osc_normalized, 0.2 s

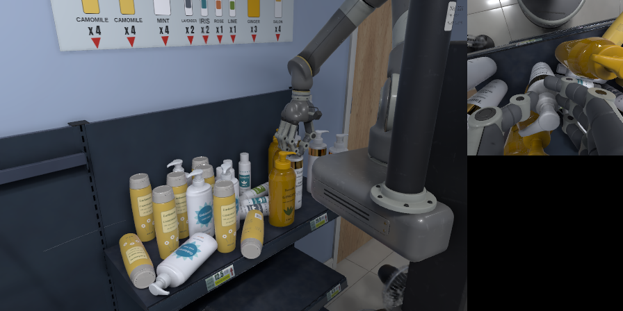R 545 -71 232, 0 6 -100, 0 100 6, 25, tips 0 -22 175, 30 6 173, 0 26 179, -30 19 178. Base. Camera -368 568 601, 86 -38 -33, -41 -91 -3

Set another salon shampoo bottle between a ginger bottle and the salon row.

[0.002, -0.001, 0.065, 0.000, 0.000, 0.000, 0.87, 0.000, 0.000, 0.000, 0.000, 0.000, 0.000, 0.000, 0.000, 0.000, 0.000, 0.000, 0.000, 0.000, 0.000, 0.000]
